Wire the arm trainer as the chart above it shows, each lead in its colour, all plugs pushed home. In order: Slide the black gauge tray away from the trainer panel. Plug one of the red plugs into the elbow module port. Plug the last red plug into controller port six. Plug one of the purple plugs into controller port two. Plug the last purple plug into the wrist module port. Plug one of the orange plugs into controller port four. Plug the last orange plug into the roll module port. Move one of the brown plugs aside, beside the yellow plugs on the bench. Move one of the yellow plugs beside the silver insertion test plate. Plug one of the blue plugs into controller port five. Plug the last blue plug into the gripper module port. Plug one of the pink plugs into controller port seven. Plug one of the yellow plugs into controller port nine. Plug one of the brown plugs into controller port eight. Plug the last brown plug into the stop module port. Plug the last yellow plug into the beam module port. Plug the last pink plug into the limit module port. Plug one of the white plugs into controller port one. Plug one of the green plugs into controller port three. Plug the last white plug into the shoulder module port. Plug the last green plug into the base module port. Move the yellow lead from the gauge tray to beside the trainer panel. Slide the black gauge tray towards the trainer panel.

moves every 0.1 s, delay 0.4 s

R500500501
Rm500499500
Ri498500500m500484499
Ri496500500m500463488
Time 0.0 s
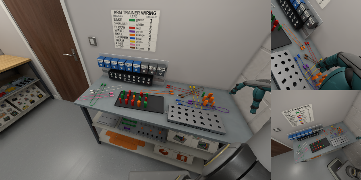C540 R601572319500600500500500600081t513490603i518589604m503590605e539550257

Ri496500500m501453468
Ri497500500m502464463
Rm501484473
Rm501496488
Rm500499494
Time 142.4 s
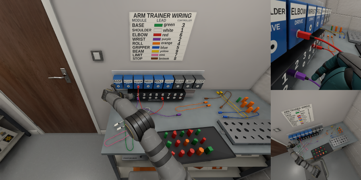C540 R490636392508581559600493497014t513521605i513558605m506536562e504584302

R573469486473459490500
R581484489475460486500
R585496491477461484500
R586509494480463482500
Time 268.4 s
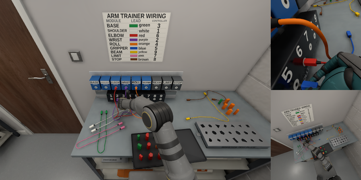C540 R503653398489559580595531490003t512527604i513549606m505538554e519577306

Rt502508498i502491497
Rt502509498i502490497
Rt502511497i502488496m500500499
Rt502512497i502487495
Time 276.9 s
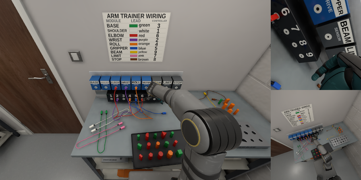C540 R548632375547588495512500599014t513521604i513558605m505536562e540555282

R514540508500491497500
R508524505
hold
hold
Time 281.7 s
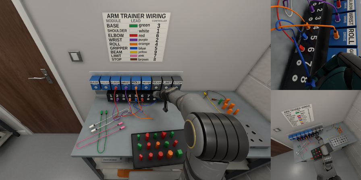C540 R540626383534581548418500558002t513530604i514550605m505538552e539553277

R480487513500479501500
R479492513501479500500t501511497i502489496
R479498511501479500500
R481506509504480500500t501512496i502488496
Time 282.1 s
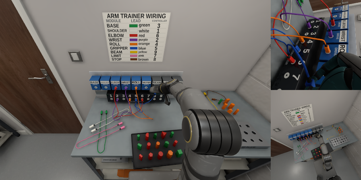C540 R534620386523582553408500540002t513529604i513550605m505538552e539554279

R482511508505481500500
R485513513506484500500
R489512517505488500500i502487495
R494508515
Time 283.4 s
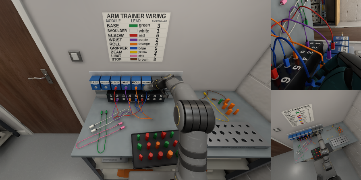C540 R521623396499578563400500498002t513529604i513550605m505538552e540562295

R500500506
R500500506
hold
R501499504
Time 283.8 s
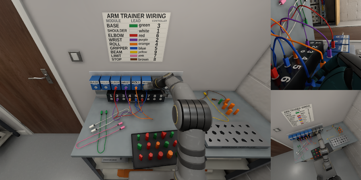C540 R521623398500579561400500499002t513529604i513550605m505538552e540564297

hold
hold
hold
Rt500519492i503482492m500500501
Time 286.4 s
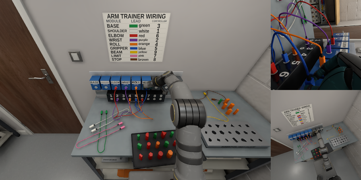C539 R522622402499580560400500498001t515531603i514550605m505538552e540567301

hold
R501499500
R501499501
hold
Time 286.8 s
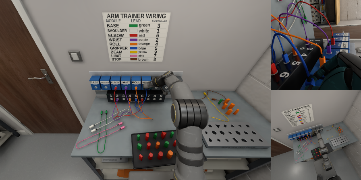C540 R522622401499579561400500499001t513530604i514550605m505538552e540565299

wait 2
R501499501
hold
R501499502
hold
R501500503
R502500504
R502500505
R503500506
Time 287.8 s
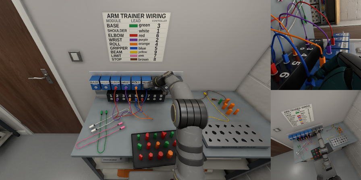C540 R522622401499580560400500499001t513530604i514550605m505538552e540566300

R502501506
R502501507
R502501507
R503501507
hold
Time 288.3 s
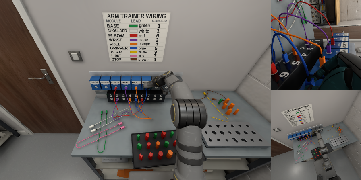C540 R522622402499580560400500498001t514531603i514550605m505538552e540567301

R502501507t498520492
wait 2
R502501506t501522490
Re496502502
hold
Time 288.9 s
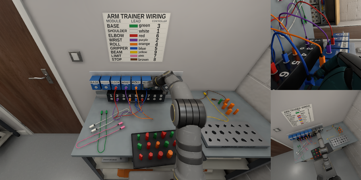C539 R522622402499580560400500498001t515531604i514550605m505538552e540567302

R502502507
R502501507
R503501508
R502501508
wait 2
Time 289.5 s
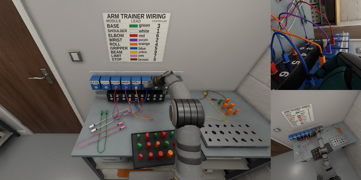C539 R522622402499580560400500498000t516531604i514550605m505538552e539567302

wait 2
R501500503
R501500499
R501499497
R501499497
hold
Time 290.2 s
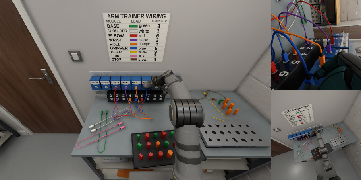C539 R522622403499580560400500498000t517531604i514550605m505538552e539567302

hold
R501499500
R501499501
hold
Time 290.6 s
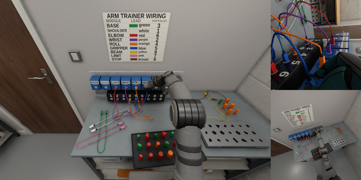C540 R522622401499580561400500499001t515531604i514550605m505538552e539566300

hold
R500499501
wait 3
R501499501
R501499502
Rt502522490
R501500503
R502500504
hold
R503500505
R502501506
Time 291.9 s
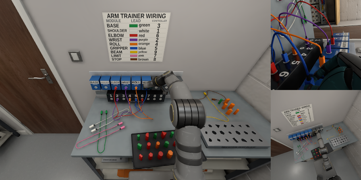C540 R522622402499580561400500499001t516531604i514550605m505538552e539566300

R502501507
hold
R503501507
hold
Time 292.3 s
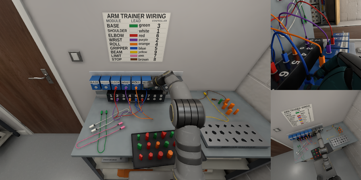C540 R522622402499580560400500498000t516531604i514550605m505538552e539567301

R502501507
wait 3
R501500502
R501500499
R501499497
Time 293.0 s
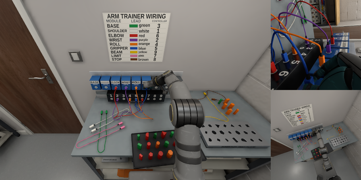C539 R522622403499580560400500498000t518531604i514550605m505538552e539567302

R501499497
hold
hold
R501499500
R501499501
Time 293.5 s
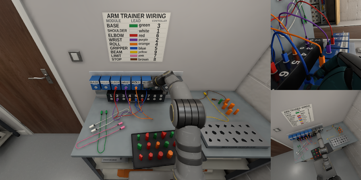C540 R522622401499580561400500499000t516531604i514550605m505538552e539566300

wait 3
Rt500511496i501488496
Rt499500500i500499500
Rt500499500i500501500
Rt500499500i500501500
Rt500498500i500501500
Rt500497500i500502500
Rt499493500i500505499m500499504
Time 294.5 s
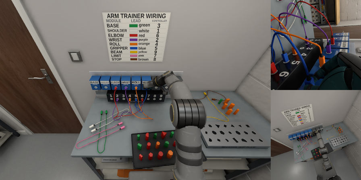C540 R522622401499580561400500499002t516530604i513552606m505538552e539566300

Rt498494500i500505499m500499505
R500500500i500503500m500500505
Rt498498500i499501500m500500505
Rm500500505
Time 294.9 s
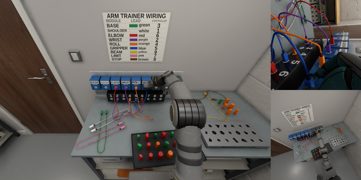C540 R522622401499580561400500499006t516527604i514554606m505538552e539566300

Rm500500502
Rm500500502
hold
hold
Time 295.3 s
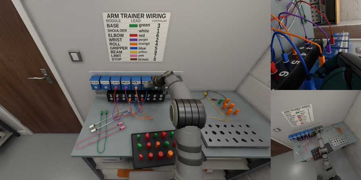C540 R522622401499580561400500499013t514522604i513558605m505537559e539566300

Rm500500501
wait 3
R500492494500501500500
R501485488499502500500
R501477479498505498500
R501474474496508496500
R501477474495509494500
R501483478495509493500
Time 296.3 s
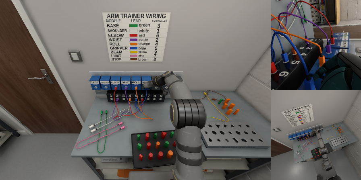C540 R522622401499580561400500499013t513522604i513558605m506537562e539566300

R501491486
R500496493498504497500
hold
R500499500
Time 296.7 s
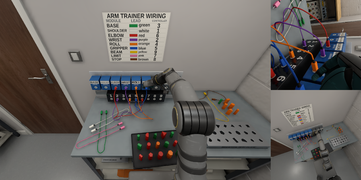C540 R522614393508582557400505507013t513522604i513558605m506537562e537559289

hold
hold
B496499500
B483498499
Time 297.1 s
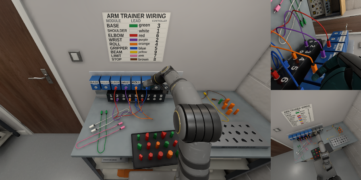C540 R522612390513583555401508512013t513522604i513558605m506537562e536557287

B468495499
B457494498
B458493498
B470495499
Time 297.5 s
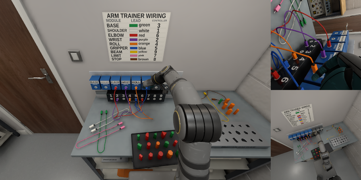C540 R522613390514583554401509512013t513522604i513558605m506537562e536557285

B487498500
hold
R500502504
hold
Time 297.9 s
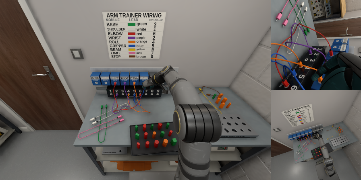C539 R522612390514582555401508512013t513522604i513558605m506537562e536557290

hold
hold
hold
R492500491497503495500
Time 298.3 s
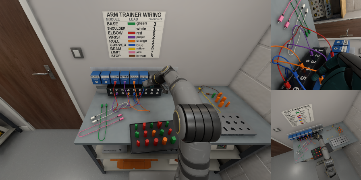C540 R522612390514583555401509512013t513522604i513558605m506537562e536557287

R482501481494507490500
R467502467490514485500
R457504457488520482500
R448508451488527482500
R444513450490532485500
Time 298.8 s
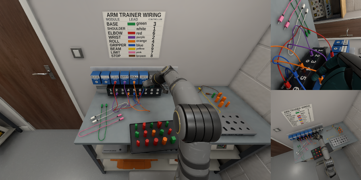C540 R521612389516583553401511513013t513522604i513558605m506537562e535557285

R444524455496537492500
R447535462503540499500
R452550472512538505500
R456560483519533507500
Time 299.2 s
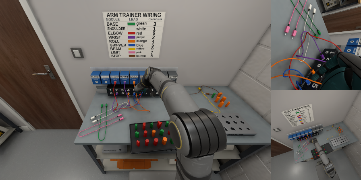C540 R510614377539584538409529528013t513522604i513558605m506537562e531554278

R460566499522524508500
R463566514522516507500e436531502
R467562527519510505500
R473555535517506504500
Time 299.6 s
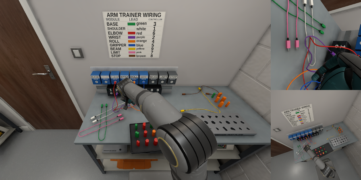C540 R491626362555582517433531567013t513522604i513558605m506537562e520555274

R480543534513503502500
R487531529510501502500
R493518519
hold
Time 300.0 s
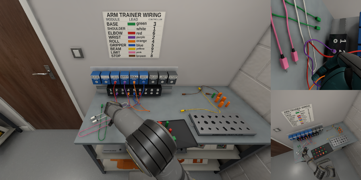C540 R479647367554580525446510583013t513522604i513558605m506537562e500567276

hold
hold
hold
hold
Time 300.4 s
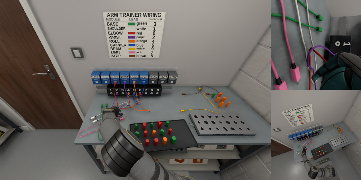C540 R474657375554578532447501585013t513522604i513558605m506537562e492576278

hold
R502500501
hold
R502499501
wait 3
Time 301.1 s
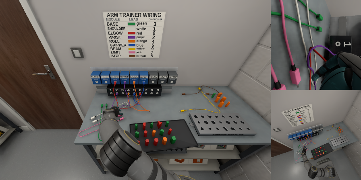C540 R474658376553578533447500585013t513522604i513558605m506537562e491577279

R496504498500499500500
R491509495
R489513494500498500500
R490515495
R494514497
R497513499
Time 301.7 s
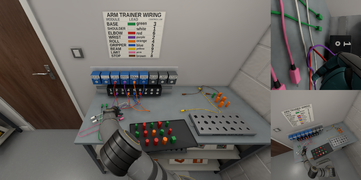C540 R474658376553578533447500585013t513522604i513558605m506537562e491577279

hold
R500504500
hold
hold
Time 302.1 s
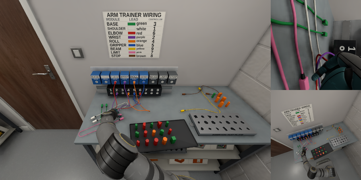C540 R470663374553578534446500584013t513522604i513558605m506537562e488580278

hold
hold
Rt500501500i500498500
Rt499503500i500496500
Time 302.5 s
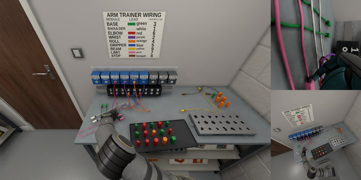C540 R470665374553578534445500584013t513522604i513557605m506537562e487582278

hold
Rt500503500i500496500
Rt500503500i500496500
Ri500496500
Rt500503500i500496500
Rt500503500i501495500
Rt500501500i500498500
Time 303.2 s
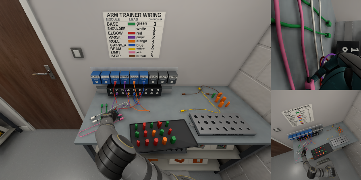C540 R470665374553578534445500584008t513525604i513553605m506537562e487582278

Rt501503499i501495498
Rt501509497i502491496m500500497
Rt501513496i502488495
hold
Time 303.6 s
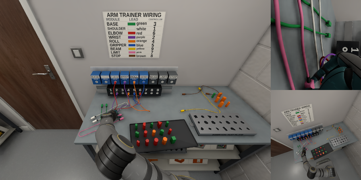C540 R470665374553578534445500584004t513527604i513550606m506537562e487582278

Rm500500497
hold
Rm500500497
hold
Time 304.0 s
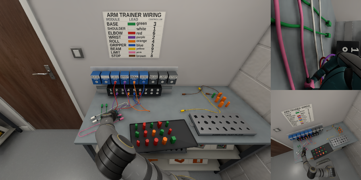C540 R470665374553578534446500584002t513528604i513548605m506537559e487582278

Rm500500497
hold
R504494500500501500500
R508484499500504500500t502512496m500501498
R516474497500509500500
R525470496501513500500
R534470496500517499500
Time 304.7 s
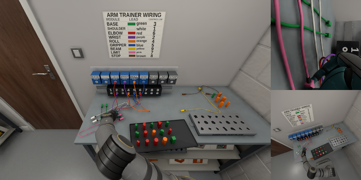C540 R470665374553578534446500584002t513528604i513548605m506537554e487582278

R540472497500518499500
R544473499500517499500
R548475499500515500500
R550479500498511500500
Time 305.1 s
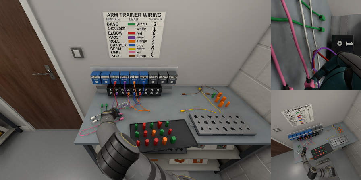C540 R475657373556578529454500589003t513528604i513548605m506538553e491576276

R552483501495505500500
R550489503491500500500
R546492504487495499500
R539495505485492499500
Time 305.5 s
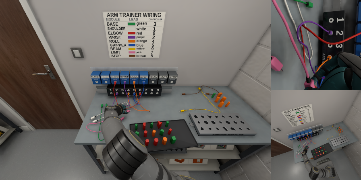C540 R490649372561577519471500596003t513528604i513548605m506538553e496570276

R535496505484491499500
R531496506484490499500
R529496507485489499500
R527497507487487498500
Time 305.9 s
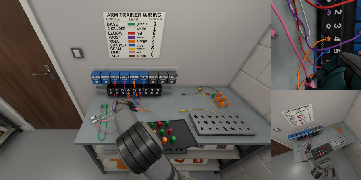C540 R504645372561578512472507596003t513528604i513548605m506538553e504564278

R525498508490485499500
R522499509493483499500
R519500510496482499500
R515501511498481499500
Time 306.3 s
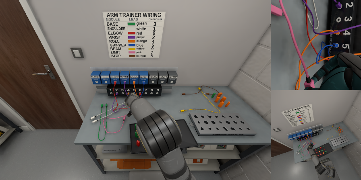C540 R515644374561579504461526588003t513528604i513548605m506538553e517560284

R512501511500481499500
R510502512500481500500
R509503513501481500500
R509504514501481500500
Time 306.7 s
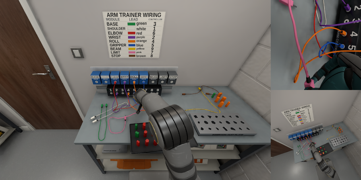C540 R522644377561578509446534577003t513528604i513548605m506538553e523559287

R508504515501481500500
R508503515501481500500
R507503516501481500500
R506503517501481501500
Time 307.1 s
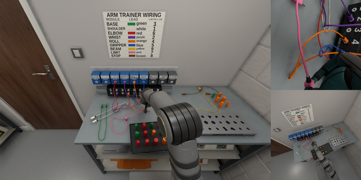C540 R525645381559578522431534564003t513528604i513548605m506538553e529559289

R505505517501481501500
R504504518502481501500
R503505518503481502500
R502505518503482503500
